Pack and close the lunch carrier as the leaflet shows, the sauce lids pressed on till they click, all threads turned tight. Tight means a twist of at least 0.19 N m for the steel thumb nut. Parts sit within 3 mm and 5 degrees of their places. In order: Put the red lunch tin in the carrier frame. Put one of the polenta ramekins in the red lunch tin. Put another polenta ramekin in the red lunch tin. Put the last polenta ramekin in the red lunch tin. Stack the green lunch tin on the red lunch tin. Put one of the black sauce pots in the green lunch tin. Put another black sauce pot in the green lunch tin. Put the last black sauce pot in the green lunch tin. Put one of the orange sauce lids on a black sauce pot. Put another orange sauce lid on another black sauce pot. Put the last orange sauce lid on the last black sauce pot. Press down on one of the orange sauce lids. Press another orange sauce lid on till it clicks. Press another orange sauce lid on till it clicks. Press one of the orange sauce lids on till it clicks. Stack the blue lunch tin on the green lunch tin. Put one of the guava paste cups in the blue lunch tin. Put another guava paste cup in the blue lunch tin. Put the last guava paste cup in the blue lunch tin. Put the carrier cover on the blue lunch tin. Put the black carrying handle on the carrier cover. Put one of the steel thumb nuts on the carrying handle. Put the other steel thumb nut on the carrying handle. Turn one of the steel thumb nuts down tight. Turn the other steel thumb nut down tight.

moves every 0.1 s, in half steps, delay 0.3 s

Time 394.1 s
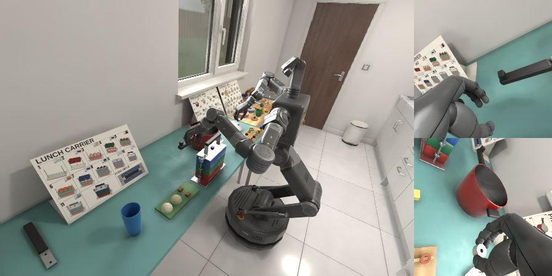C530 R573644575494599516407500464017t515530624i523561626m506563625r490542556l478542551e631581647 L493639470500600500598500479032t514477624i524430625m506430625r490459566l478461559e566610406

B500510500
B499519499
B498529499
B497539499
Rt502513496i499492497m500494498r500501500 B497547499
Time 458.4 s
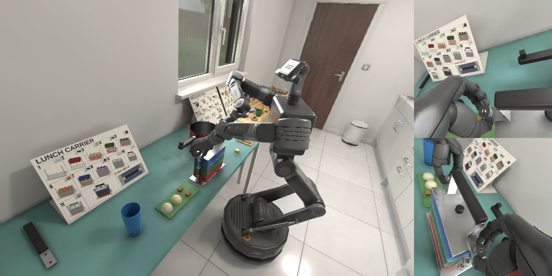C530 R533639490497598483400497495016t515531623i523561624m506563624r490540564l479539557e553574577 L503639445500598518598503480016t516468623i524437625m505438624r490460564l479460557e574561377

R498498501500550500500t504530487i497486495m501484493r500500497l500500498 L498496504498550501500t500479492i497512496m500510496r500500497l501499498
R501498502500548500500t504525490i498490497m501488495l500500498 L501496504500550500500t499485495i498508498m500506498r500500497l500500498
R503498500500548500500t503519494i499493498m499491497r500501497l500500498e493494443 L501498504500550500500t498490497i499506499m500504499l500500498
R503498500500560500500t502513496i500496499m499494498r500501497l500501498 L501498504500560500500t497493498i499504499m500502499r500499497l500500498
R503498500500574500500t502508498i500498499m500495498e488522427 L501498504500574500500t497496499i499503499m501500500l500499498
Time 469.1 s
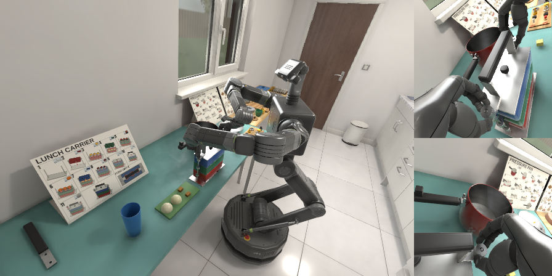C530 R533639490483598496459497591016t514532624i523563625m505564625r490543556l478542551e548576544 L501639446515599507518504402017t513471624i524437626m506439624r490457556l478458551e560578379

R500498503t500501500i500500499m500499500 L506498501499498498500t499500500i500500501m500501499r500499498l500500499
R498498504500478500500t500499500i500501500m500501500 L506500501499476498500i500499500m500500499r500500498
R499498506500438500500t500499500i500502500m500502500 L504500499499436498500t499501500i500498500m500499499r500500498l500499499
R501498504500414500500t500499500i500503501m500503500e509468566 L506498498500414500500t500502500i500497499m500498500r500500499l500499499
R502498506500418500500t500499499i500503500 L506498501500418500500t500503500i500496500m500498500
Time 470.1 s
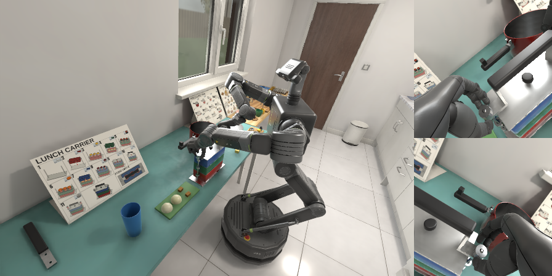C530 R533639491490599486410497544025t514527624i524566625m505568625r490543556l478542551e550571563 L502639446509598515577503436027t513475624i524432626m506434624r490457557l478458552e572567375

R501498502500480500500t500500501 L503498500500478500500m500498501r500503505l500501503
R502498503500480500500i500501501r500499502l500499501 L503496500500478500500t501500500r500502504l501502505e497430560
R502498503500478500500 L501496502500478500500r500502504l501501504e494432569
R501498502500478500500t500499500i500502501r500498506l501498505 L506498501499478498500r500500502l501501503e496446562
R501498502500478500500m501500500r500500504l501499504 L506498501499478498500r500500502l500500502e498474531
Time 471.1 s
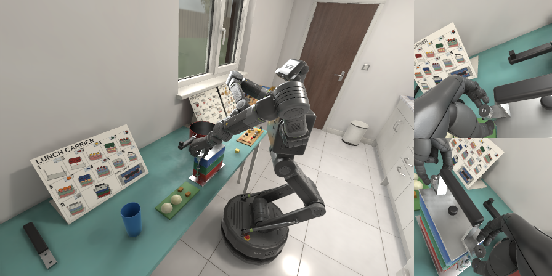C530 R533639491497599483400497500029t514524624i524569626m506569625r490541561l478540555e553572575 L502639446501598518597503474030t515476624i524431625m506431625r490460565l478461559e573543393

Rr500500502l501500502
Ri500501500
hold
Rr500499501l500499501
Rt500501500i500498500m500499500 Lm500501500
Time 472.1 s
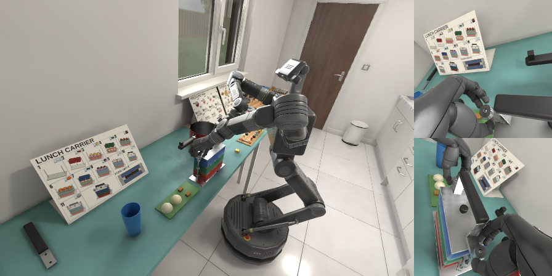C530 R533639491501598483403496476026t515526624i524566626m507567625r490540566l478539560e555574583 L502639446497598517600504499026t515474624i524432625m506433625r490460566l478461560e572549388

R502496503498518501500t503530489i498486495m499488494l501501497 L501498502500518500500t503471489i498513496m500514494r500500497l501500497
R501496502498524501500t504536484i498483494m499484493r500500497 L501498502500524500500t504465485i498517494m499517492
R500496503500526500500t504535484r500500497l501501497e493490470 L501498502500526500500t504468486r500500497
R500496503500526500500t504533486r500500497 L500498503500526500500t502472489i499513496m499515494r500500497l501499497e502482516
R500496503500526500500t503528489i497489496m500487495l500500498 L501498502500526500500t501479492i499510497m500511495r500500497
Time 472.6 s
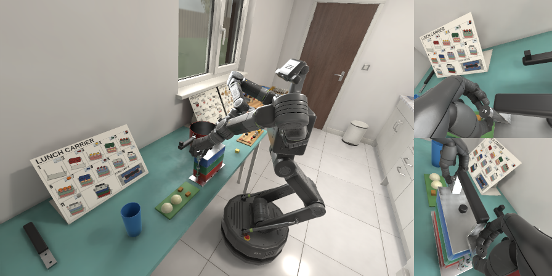C530 R533639490499598482401496485016t516531623i523561624m506563624r490540563l479539557e554574580 L502639446498598517599503490017t515469623i523437624m506437624r490460564l479461558e572548388

R500496503500526500500t502522492i498492497m500490496r500501497l500500498 L502498503502524499500t500481494i499508498m501509497r500500497e498472534
R500496503501526502500t501516495i498495498m500493498l500500498 L498498504500524500500t499485495i499507498m501507497r500500497l500500498
R501498502501530502500t501510497i499498499m499496499r500501497l500501498 L498498504500528503500t498488496i499505499m501506498l500500498
R503498500500538500500t501506498i499499499m500497499r500501497l500501498 L501498504500540500500t498488496m500505498r500499497l500500498
R503498500500546500500t500504499i500499500m500498499 L501498504500548500500i499504499l500499498
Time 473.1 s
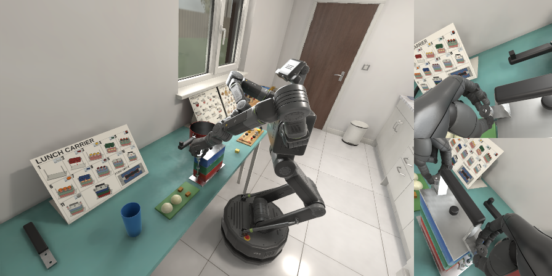C530 R533639490496598483400497506015t515531624i524560624m507563624r490540560l479540554e552572574 L502639446502598518595503470016t517468624i524437624m505438624r490460561l479460555e572543393

R501498502500550500500m500497499r500501499 L500498503500550500500t499486496
R502498503500552500500t502510498i499496499m500494498 L501498504500554500500
R504498502498564501500t503515496i499494498m499492497 L501498504500566500500t498484495i499505498r499499499l500499499
R503498500500576500500t502514496e488524427 L500498503500578500500m501506498
R503498500500576500500t501512497l500501499 L501498504502578499500r499498499
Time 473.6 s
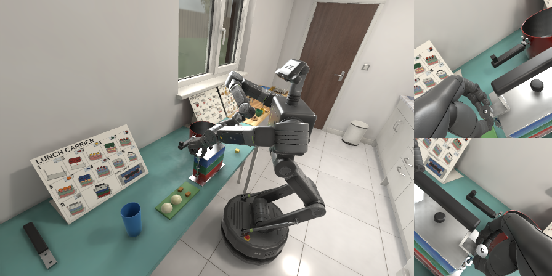C530 R533639490490598486409496541018t514530624i524561625m506565625r490542556l478541552e550572562 L502639446507598516579504439017t516470624i523437625m505439624r490459557l479459552e572567375

R503498500500566500500t501511497r500501499 L501498504502568499500t499483495i499506499
R504498502500548500500i499495499 L502496506500550500500m500507497
R506498501500524500500t501510498i499496499m500493498 L504496505500526500500t499483494
Rt501509498 Lt499484495m499506498
Rt500508498m501495498 Lt498486495i500504498
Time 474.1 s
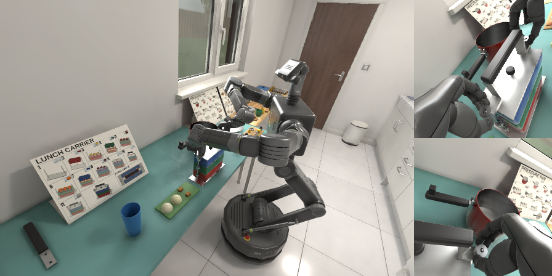C530 R533639490483598495454496589016t515531624i524561625m506564625r490543556l478542551e548577545 L502639446516598508524504403017t516470624i523437625m507438625r490457556l478458551e560578379

Rt500506498i499497499m501496498 Lt498487496m500505498
Rt500503499i499498499m500498499 L502498503t499493498i500502499m500503499
R501498504t500501500i500499500m499499500 L501498502498498501500t500499500i500500501m501500500
R501498504500480500500t500499500i500501500m499500500 L503498500498480501500t501501500i499499501m500499500
R499498506500440500500t500499500m499501500 L504498499498440501500t500501500i499498500m500498500
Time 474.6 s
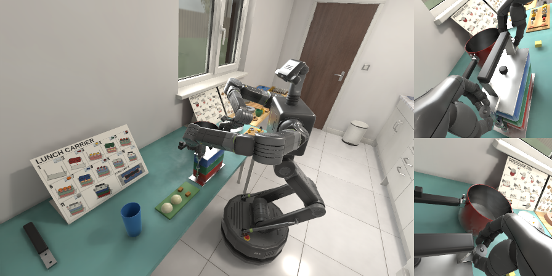C530 R533639490483598497460496592017t516531624i524562625m507565625r490543556l478542551e548577544 L502639446517598507517504402017t515470624i524438624m506438625r490457556l478458551e560579380

R502498506500414500500t500498500i500503500m500503500e507472567 L506500498498416501500t500501500i499498500m500498500
R502498506500416500500t499498500i500503500m500503500 L507498500500418500500t500502500i500497500m500497500
R501498504500426500500t499496500i500506500m500503500r500499502l500499501e511480569 L506496501500428500500t500503500i500497500m500497500
R498500504500434500500m500502500r500498506l501498505 L503498500500436500500m500497499
R500498503498452501500t499498500m501501500r500499505l500498504 L501496502500452500500i500499500
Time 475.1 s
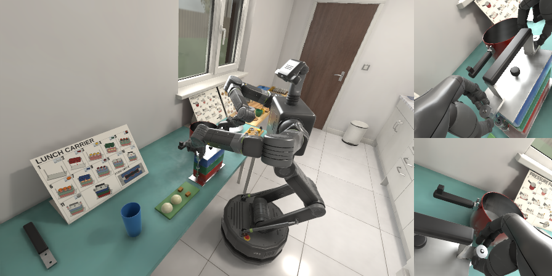C530 R533639491485598491431496572022t517528624i524563625m505566625r490543556l478542551e548574552 L502640446513599512551503414022t515472624i523435625m506436625r490457556l478458551e567576375

R501498502498470501500r500499503l501498506 L501496502500468500500m500498500r500502503l500501501e506440528
R501498502500478500500r500498504 L503498500500476500500i501499500r500502506l501502505e502438536
R503498500500480500500l501499504 L503498500500480500500m500499501r500501505l500502504e498438544
R502498503500480500500 L503498500500480500500r500500503l501502506
R502498503500478500500r500500502 L501498502500478500500r500500502
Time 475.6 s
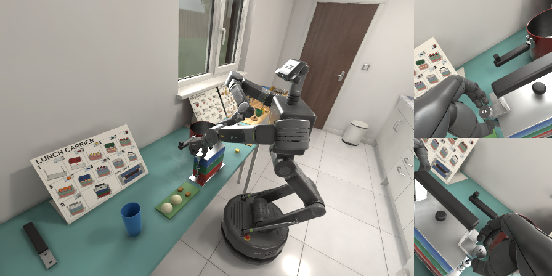C530 R533639491492598484404496527030t515524624i524569625m506569625r490541561l478539556e551572568 L502639446505598517587504451028t515475624i523432625m506432624r490459557l478459551e573558380

R501498504500478500500 L504498502500478500500r500500502l501500504e494430576
R502498503497480500500 L504496502499480498500r500500502l500500502e497460547
R501498502498480501500r500501501 L504498502499480498500r500500502e501498502
R502496499500478500500 L503498500500476500500r500500502l500500501e503526468
R502498499500466500500 L503498500501466502500
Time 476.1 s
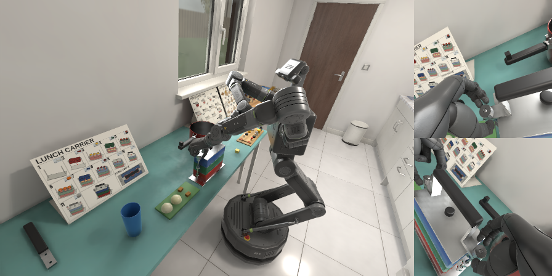C530 R533639491495599484400496507030t515524624i524569625m507569625r490539565l479539559e552573574 L502640446502598518595504468029t515475624i524431625m506431625r490459563l479461558e572542395

R500496500500456500500 L503496500501456502500r500500502
R501498504500468500500 L502496503501466502500
L501496504
hold
R502498499
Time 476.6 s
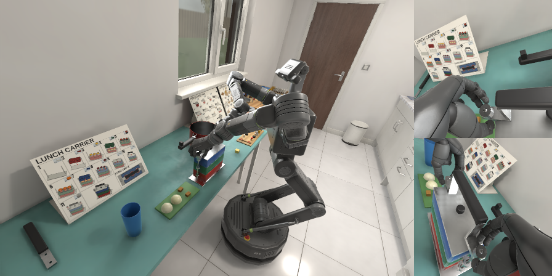C530 R533639491500599483402496478030t515524624i524569625m507569625r491540566l479539559e555574583 L502639445497598518600504497029t515475624i524431625m506431625r490459566l478461560e572550387

hold
hold
R504498502t500505500i500495500m500495500 Lt500496500i500504500m500505500e498506497
L501496504e497512492
R503498500500502500500t500505500m500495500 Li500504500m500505500e499514488
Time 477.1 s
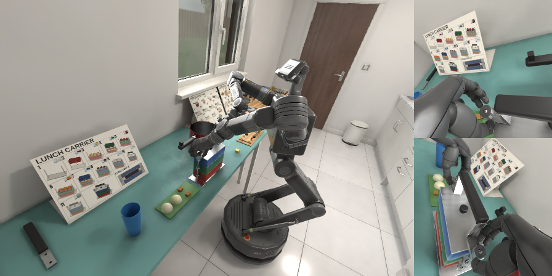C530 R533639491501598483403497476030t515524624i524569625m507569625r491540566l479539559e555574583 L502640446496598518600504499029t515475624i524431625m506431625r490459566l478461560e572550387

R502498499500504500500t500505498i500499499m500499499 L501498502500504500500t499500500i500499500m500501500e500514490
R503498500500516500500t501515495i499495498m499495497r499500498l500501498 L501498502499516498500t501490498i499504499m500504498r500500499l500500499e504506492
R501498502498528501500t503524492i499491497m499492496r500500497l501500497 L501500502499528498500t502476492i498511497m499511495r500500497l501500497
R501496502498534501500t504529489i498489497m499488495 L501500502500534500500t504463484i498518494m499517492
R500496500500536500500t505535484i498486495m500485493r500500497l501500497 L501498502500536500500t503466484i498516494r500500497
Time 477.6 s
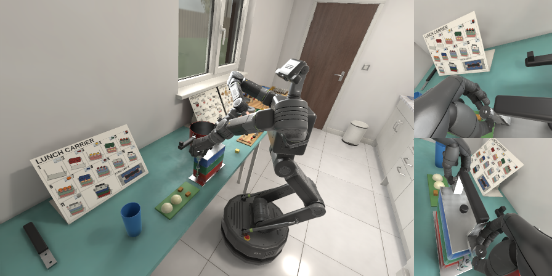C530 R533639491501598483403497477021t515528625i524564625m507564625r491540566l479539559e555574582 L502639446497598518600504498022t515472624i524435625m506436625r490459566l478461560e572552385

R500496500500538500500t505533485r500500497 L498498501500536500500t502469487m500515494r500500497l501499497e502488509
R498496501501538502500t505532486i498486495l500500498 L497498502498536501500t501478491i498512496m500512495
R500496500501542502500t505528489i498488496m499486494r500500497l500500498 L498498504500540503500t500484495i499508498m501508498r500500497
R500496500500546500500t504523492i498491497m499489496l500500498 L500498503500546500500t500485495i499507498m500507498r500500497l500500498
R500496500498548501500t504518494i499493498m499492497r500501497l500501498 L500498503500548500500t500486496i499505499m500505499l500500498
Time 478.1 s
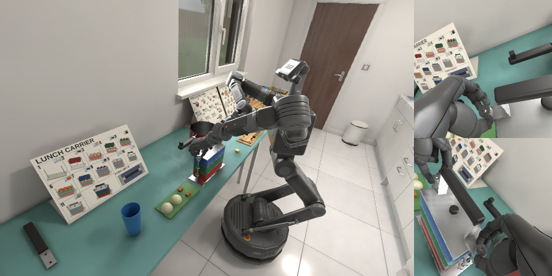C530 R533639491496598483400497507016t514532623i524562624m507563624r490540562l479539555e552573574 L502639446503598518595503469016t516468624i524437625m505437624r490459562l479461556e573550386

R500496500498548501500t504513496i499495499m499494498l500501498 L501500504500550500500t499489497i499504499m500504499r500499497l500500498
R501498502500556500500t504508498i499498499m499496499r499501498 L501500504500556500500t498492498i499502499m501501500l500499498
R500498500500570500500t504506499i499498500r499501498l500501499 L500500503500570500500t498493498r500499498
R502498499500580500500e489524428 L500498503500580500500t499493498r500499498
R502498499500574500500t502511497i499496499m500494498r500502499l500501499 L499498506502576499500t500490497i500504499m500504498l500499499
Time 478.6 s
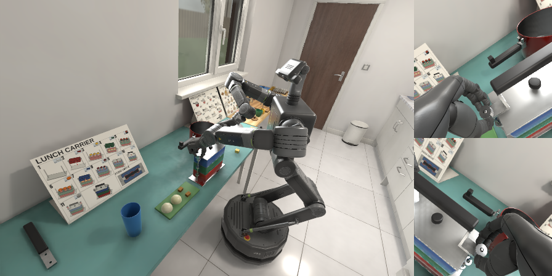C530 R533639490489598487413497550017t514531624i524562625m506564625r491541558l479540552e549573558 L502639446509599515572503431017t516470624i523437625m506438625r490459558l479460553e570572374

R502498499500560500500t502513497i499495498 L499498506502560499500t500485495i499507498m500507497r500498499
R501498502501536502500t502512497i499494498m500493498 L501498504501536502500t501482494i499508498m499508497
Rt503511497 Lt501480494m499508497
Li499508498
Rt503510498i500495499m500494498 Lt501481494
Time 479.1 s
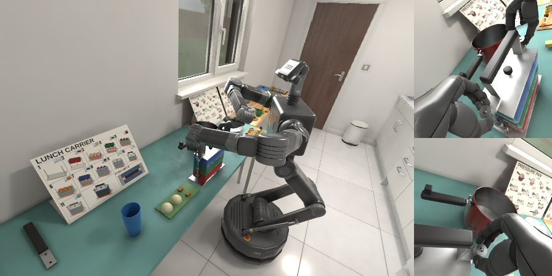C530 R533639490483598495454497589017t514531624i523563625m506564625r490543556l478541551e548577546 L502639446517598508523504403018t515470624i524437625m506437624r490458556l478458551e561579379

R501498502t502507498i500496499m500496498 L502498503t500486496i499506498m500506498
Rt501503500i500499500m500498500 Lt500494498i499502499m500502499
R500498503498496501500t500500499i499501500m500501500 L503498500498494501500t500501500i500499500m500499500
R499498506498462501500t500499500i499502500m500501500 L503498500498462501500t500501500i500498500
R499498506500424500500t500499500i500502500m500502500 L503498498498424501500t500501500i500498500m500498500
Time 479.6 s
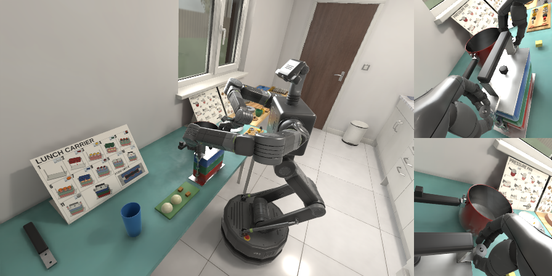C530 R533639490483598497459496591018t514530624i524562625m506564625r490543556l478541551e548577544 L502639446516598507518504402017t515470624i523437625m505438624r490457556l478458551e559579380

R502498506502414499500t500499500i500503500m500503500e510468567 L504498499500414500500t500502500i500498500m500498500
R504498505500422500500t500498500i500504500m500504500 L506496501500422500500t500503500i500497500m500497500
R502498503500428500500t499498499i500502500 L504496502500430500500m500497500
R500498503500440500500i500501500 L504498502501442502500r500501501l500501501
R500496503500458500500t500499500i500501500r500499502l500500503 L502498503501456502500t500501500m500498500r500500503e511426532
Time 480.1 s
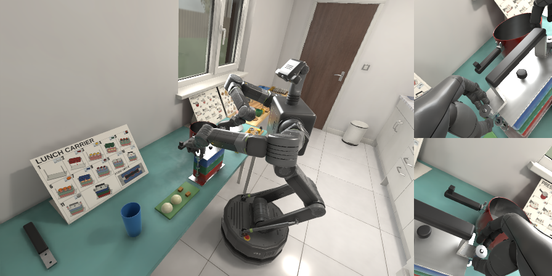C530 R533639491487598489421496561024t514527625i523565625m506566625r490543556l478541551e548573554 L502640446511598513562503422023t515472624i524434625m505435625r490457556l478458551e568575374

R501498502500468500500r500498506l500499503 L503498500500466500500t500501500i500499500r500501505l501502505e503418548
R501498502500470500500i501502500l501497504 L502496499499470498500m501499500r500503505l500501504
R501498502498472501500m501501500r500499503l501498504 L503496500500470500500t500501500r500502506l501502504e497420570
R502498503498472501500r500500502l500500503 L504498502500470500500r499500503l500501505e496434562
R502500503500470500500t501499500r500500502l500500503 L507498502500472497500r499499503e499472528
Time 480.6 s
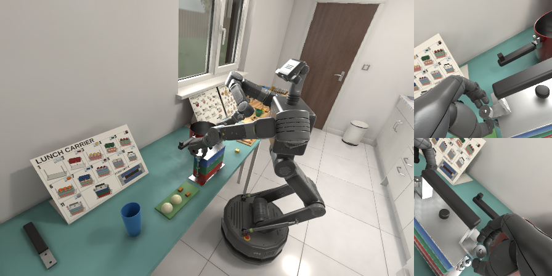C530 R533639491493599484402496521028t514525624i523568625m506569625r490541560l478541553e551572568 L502640446504598517590504456028t515475624i524432625m506432625r490458560l478460554e573558380

R500498503500468500500l500500503 L504498502500468500500r500500502
R500498500500460500500r500500502l500500502 L503498500500458500500
R500498500500458500500r500500502l500500502 L500496500501456502500
R501498502500474500500 L501496502501472502500r500501501
R502498503497490500500r500500502l501500501
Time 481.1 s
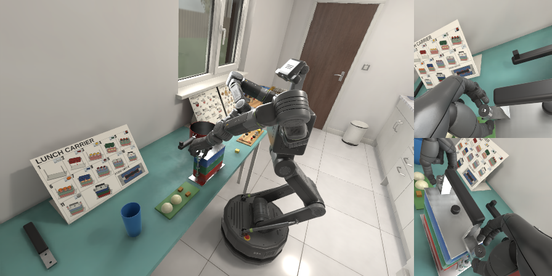C530 R533639491498599483401496488030t515524624i524569625m507570625r490541564l478539559e554574580 L502640446499598518599503487029t515475624i524431625m506431625r490459565l478461559e572549387

hold
hold
hold
hold
hold
